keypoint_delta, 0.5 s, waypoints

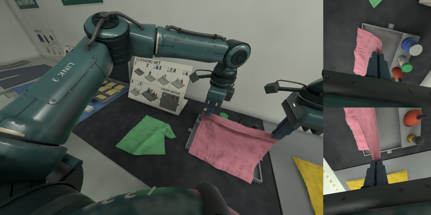R 365 280 207, 0 100 0, 50 0 87, 2. L 183 281 309, -1 100 0, 50 1 87, 2. Base. Camera 475, 0 64 77, 100 0 0

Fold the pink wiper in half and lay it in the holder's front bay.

R531553554502499506498499498 L530552555498500497503500505 B500500500
